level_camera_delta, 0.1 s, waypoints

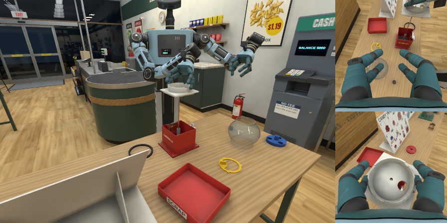R 49 167 748, -38 60 -70, -88 0 47, 91, tips 19 -54 131, 19 54 131, -19 59 130, -19 -58 130. L 358 133 853, -56 68 -47, -65 0 76, 33, tips 19 25 131, 19 -25 131, -19 -25 131, -19 25 131. Base. Camera 519, 0 38 92, 100 1 0

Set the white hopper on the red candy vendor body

R500508501500500500499t500500500i500500500m500452498r500548498 L500500500501500500499t500499500i500500500m500500500r500500500 B500501500
